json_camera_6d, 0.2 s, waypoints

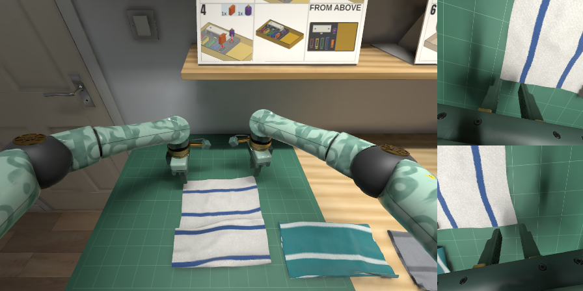R 131 88 682, 0 74 67, -17 -66 73, 30. L -121 110 663, 0 75 67, 3 67 -75, 30. Base. Head 0 43. Camera 1370, 0 -73 -68
{"right": {"position": [0.131, 0.088, 0.682], "rotation": [-0.986, 0.110, -0.126, -0.167, -0.661, 0.732], "gripper": 0.030}, "left": {"position": [-0.121, 0.110, 0.663], "rotation": [0.999, -0.024, 0.025, 0.034, 0.666, -0.745], "gripper": 0.030}, "base": [0.000, 0.000, 0.000], "head": [0.001, 0.750]}

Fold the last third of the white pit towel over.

{"right": {"position": [0.131, 0.088, 0.687], "rotation": [-0.986, 0.112, -0.126, -0.169, -0.667, 0.725], "gripper": 0.030}, "left": {"position": [-0.122, 0.109, 0.667], "rotation": [0.999, -0.025, 0.025, 0.035, 0.673, -0.739], "gripper": 0.030}, "base": [0.000, 0.000, 0.000], "head": [0.002, 0.751]}
